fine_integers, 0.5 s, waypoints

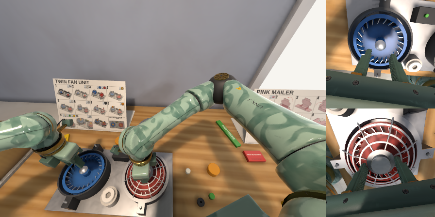R 324 -20 907, 0 0 -100, 96 -29 0, 58. L 425 219 942, 1 0 -100, -50 -86 0, 39. Base. Camera 144 -28 1383, 70 -25 -67, -34 -94 0
32435,-2044,90712,-25208,-18723,-1,5781,42530,21915,94173,30321,-8171,118,3871,0,0,0

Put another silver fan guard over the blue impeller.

32479,-2110,92561,-25291,-18609,7,5781,42534,21908,94171,30322,-8171,116,3871,4,6,0
